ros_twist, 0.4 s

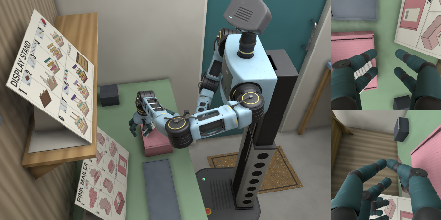R 426 -40 1005, 81 -58 -10, -16 -6 -98, 0, tips 19 -5 131, 19 8 131, -19 35 131, -19 3 129. L 530 57 996, 21 3 -98, 96 16 21, 29, tips 18 23 131, 19 -23 131, -19 -22 131, -19 23 131. Base. Camera 389 991 2068, 1 -71 -70, -100 1 -2

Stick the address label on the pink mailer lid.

right_twist: {linear: {x: -0.009, y: -0.011, z: 0.001}, angular: {x: 0.01, y: -0.01, z: 0.00}}
right_gripper: {position: 0.000}
right_thumb: {thumb_x: 0.000, thumb_y: -0.003, thumb_z: -0.001}
right_index: {index_x: 0.000, index_y: 0.000, index_z: 0.000}
right_middle: {middle_x: 0.000, middle_y: 0.000, middle_z: 0.000}
right_ring: {ring_x: 0.000, ring_y: 0.000, ring_z: 0.000}
left_twist: {linear: {x: -0.010, y: -0.011, z: 0.003}, angular: {x: 0.01, y: -0.01, z: 0.00}}
left_gripper: {position: 0.030}
left_thumb: {thumb_x: 0.000, thumb_y: 0.000, thumb_z: 0.000}
left_index: {index_x: 0.000, index_y: 0.000, index_z: 0.000}
left_middle: {middle_x: 0.000, middle_y: 0.000, middle_z: 0.000}
left_ring: {ring_x: 0.000, ring_y: 0.000, ring_z: 0.000}
cmd_vel: {linear: {x: -0.024, y: 0.126}, angular: {z: -0.377}}
